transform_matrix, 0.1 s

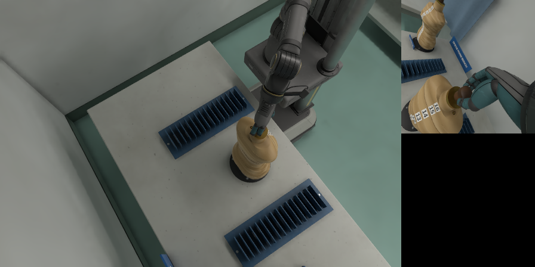R 409 289 401, -1 0 -100, 91 41 -1, 24, tips 12 20 104, 18 57 105, 3 57 105. Base. Camera 714 523 1302, -15 -33 -93, -84 54 -6
matrix: -0.411 0.912 -0.012 0.409 0.912 0.411 -0.003 0.289 0.002 -0.013 -1.000 0.401; gripper: 0.024; thumb: 0.012 0.020 0.104; index: 0.018 0.057 0.105; middle: 0.003 0.057 0.105
base: 0.000 0.000 0.000

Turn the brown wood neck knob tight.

matrix: 0.117 0.993 -0.005 0.410 0.993 -0.117 -0.003 0.289 -0.004 -0.005 -1.000 0.402; gripper: 0.009; thumb: 0.016 0.047 0.095; index: 0.017 0.039 0.099; middle: 0.004 0.047 0.101
